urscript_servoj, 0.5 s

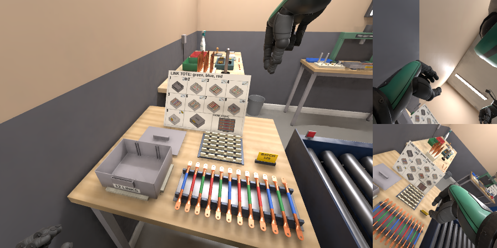R joints 101 35 -54 97 67 -109 51, 509 -128 415, 0 0 -100, 100 0 0, 5, tips 15 33 124, 16 61 125, 6 44 75, -10 40 66, -21 39 59. L joints -56 17 -3 124 24 82 65, 206 244 193, 65 -45 61, -16 -87 -46, 21, tips 15 -29 124, 21 -64 126, 4 -65 125, -12 -65 122, -28 -67 110. Torso joints 280. Base. Head 7 30. Camera 130 10 508, 82 10 -57, 12 -99 -1
servoj([1.7703, 0.6094, -0.9390, 1.7010, 1.1622, -1.9010, 0.8848]) # right
rq_move(243) # right
set_thumb([0.015, 0.033, 0.124]) # right
set_index([0.016, 0.061, 0.125]) # right
set_middle([0.006, 0.044, 0.075]) # right
set_ring([-0.010, 0.040, 0.066]) # right
set_little([-0.021, 0.039, 0.059]) # right
servoj([-0.9824, 0.2947, -0.0518, 2.1686, 0.4205, 1.4379, 1.1331]) # left
rq_move(200) # left
set_thumb([0.015, -0.029, 0.124]) # left
set_index([0.021, -0.064, 0.126]) # left
set_middle([0.004, -0.065, 0.125]) # left
set_ring([-0.012, -0.065, 0.122]) # left
set_little([-0.028, -0.067, 0.110]) # left
set_torso([0.280])
set_base([0.000, 0.000, 0.0000])
set_head([0.1181, 0.5173])

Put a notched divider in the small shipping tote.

servoj([1.7658, 0.6265, -0.9311, 1.7134, 1.1685, -1.9012, 0.8819]) # right
rq_move(242) # right
set_ring([-0.010, 0.040, 0.067]) # right
set_little([-0.022, 0.039, 0.059]) # right
servoj([-0.9865, 0.2923, -0.0595, 2.1744, 0.4086, 1.4397, 1.1250]) # left
set_base([0.031, 0.101, 0.1022])
